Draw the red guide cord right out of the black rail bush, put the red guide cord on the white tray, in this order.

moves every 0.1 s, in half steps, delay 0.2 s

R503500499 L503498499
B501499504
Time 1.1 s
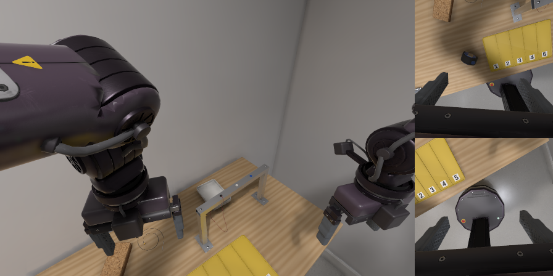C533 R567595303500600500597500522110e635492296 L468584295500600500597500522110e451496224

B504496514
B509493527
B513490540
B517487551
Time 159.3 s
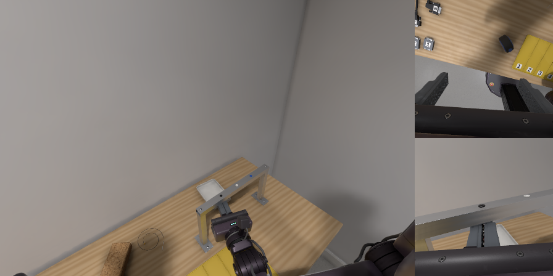C533 R503628355470498595595501530002e596614293 L445584257500600500568500573110e470496189

R506498502
R506500502
R506502502e498498489
R506504502e498498482
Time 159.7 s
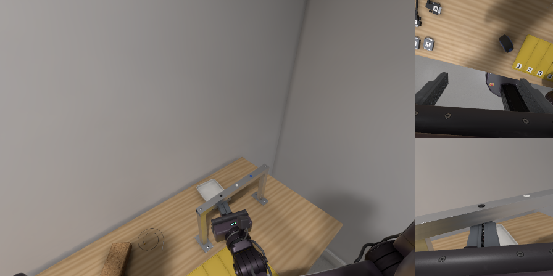C533 R503628355470498595595501530002e596614293 L445584257500600500568500573110e470495189

R506506502e496500486
R506508502e498500487
R506510502e498498487
R505512504e498498487
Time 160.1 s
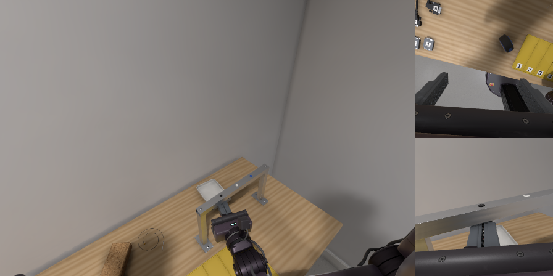C533 R503628355470497595595501530001e596614290 L445584257500600500568500573110e470495189

R505514504e498498487
hold
hold
hold
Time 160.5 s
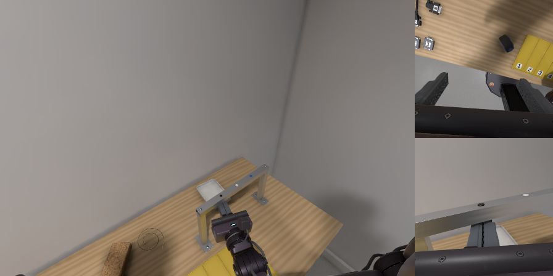C533 R504628355470496595595502530000e596613287 L445584257500600500568500573110e470495190

R503512503
hold
hold
hold
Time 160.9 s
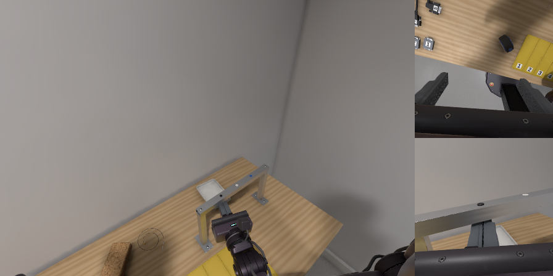C533 R504628355470496595596501530000e596613287 L445584257500600500568500573110e470495190

R503514503
Re499498489
R503516503
hold
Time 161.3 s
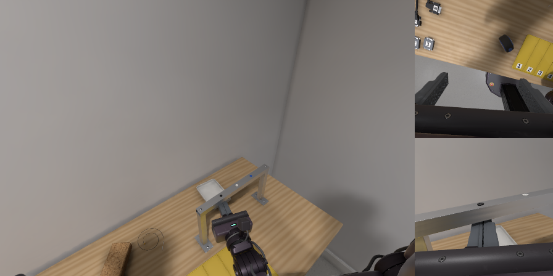C533 R504628355470496595596501530000e596613286 L445584257500600500568500573110e470495190

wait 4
R503516503
hold
hold
hold
R503516503
hold
hold
hold
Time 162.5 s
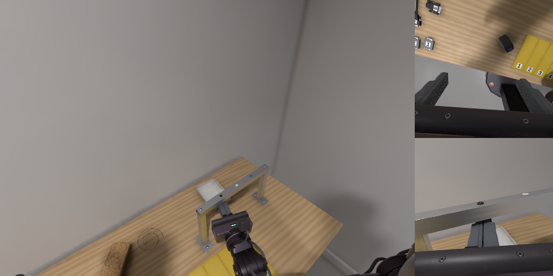C533 R504629355471496595596501530000e595613286 L445584257500600500568500573110e470495190

R503516503
hold
hold
R504518501
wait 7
R504518501
hold
Re497502508
hold
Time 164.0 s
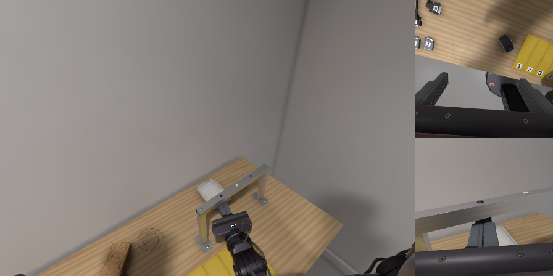C533 R504629355471496595596501530000e595613286 L445584257500600500568500573110e470495190

hold
R504516501
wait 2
R504518501
hold
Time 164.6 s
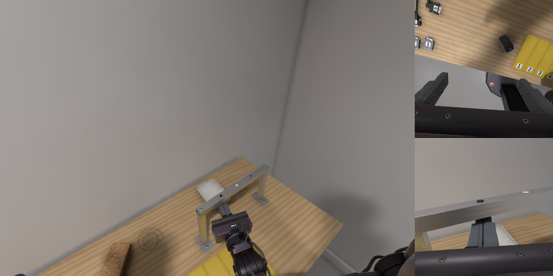C533 R504629355471496595596501530000e595613287 L445584257500600500568500573110e470495190

hold
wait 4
R504518501
hold
hold
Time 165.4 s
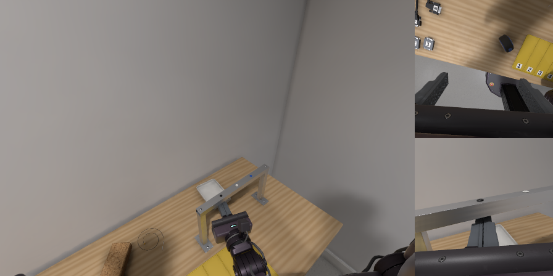C533 R504630355470496595596501530000e595613287 L445584257500600500568500573110e470495190

hold
hold
R504516501
hold
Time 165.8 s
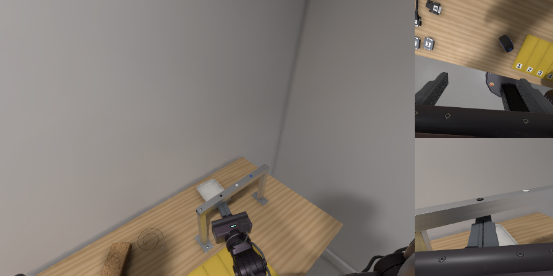C533 R504630355470496595596501530000e595613287 L445584257500600500568500573110e470495190

hold
hold
R504516501
hold
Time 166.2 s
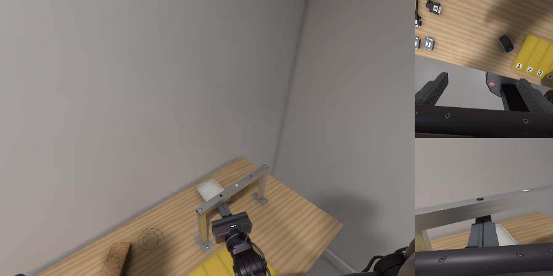C533 R504630355470496595596501530000e595613287 L445584257500600500568500573110e470495190

hold
hold
hold
hold
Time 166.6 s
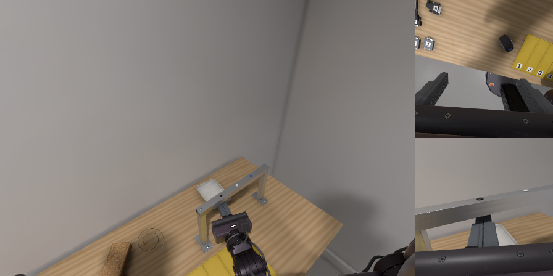C533 R504630355470496595596501530000e595613287 L445584257500600500568500573110e470495190

hold
hold
hold
hold
